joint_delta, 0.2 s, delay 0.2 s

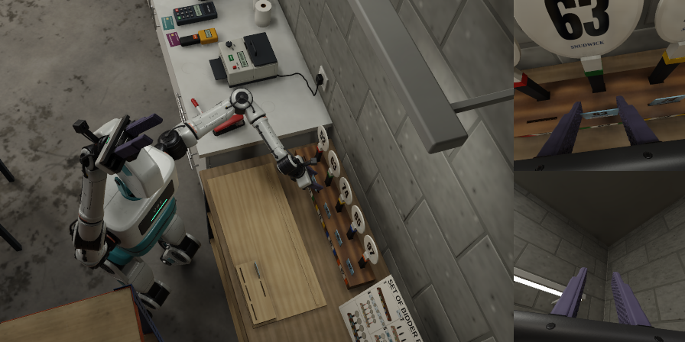R joints 162 6 -63 36 41 -41 -140, 313 -107 1121, 63 13 77, 21 -98 0, 42. L joints 109 67 -122 98 59 -68 -94, 554 511 98, 41 42 -81, 72 -69 0, 59. Torso joints 344. Base. Camera 765 -546 2058, -20 44 -88, 87 48 4

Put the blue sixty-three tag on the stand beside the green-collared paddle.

L476487499466498529496490 B500500500
